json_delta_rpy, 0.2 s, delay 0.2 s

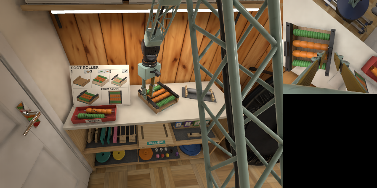R 727 97 97, 0 1 -100, -49 87 1, 40. Base. Head -5 40. Camera 65 203 665, 76 -7 -64, -9 -100 0

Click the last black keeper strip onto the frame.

{"arm": {"position": {"x": -20.3, "y": -5.3, "z": 27.8}}}
